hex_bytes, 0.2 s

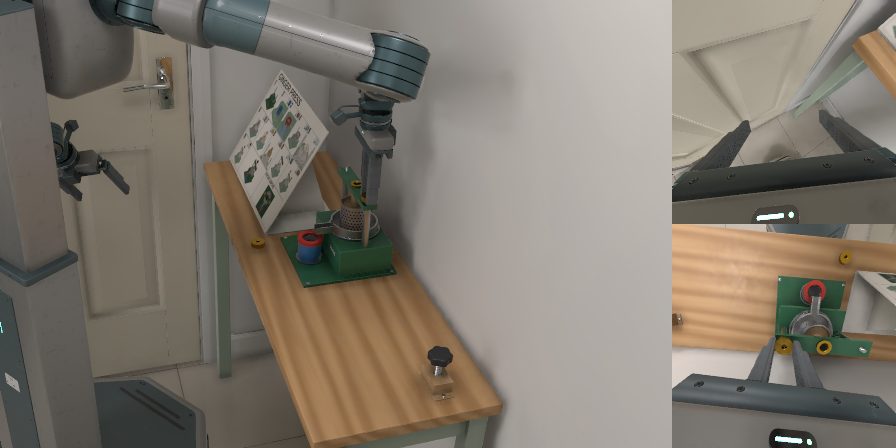R 117 854 1538, 0 100 0, -24 0 97, 31. L -569 1071 1876, 29 81 50, 96 -27 -12, 128. Base. Camera 1059, 3 52 85, 100 -5 0

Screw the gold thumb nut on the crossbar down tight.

8018008007F67EFD4BD60800800800800800800000800800800
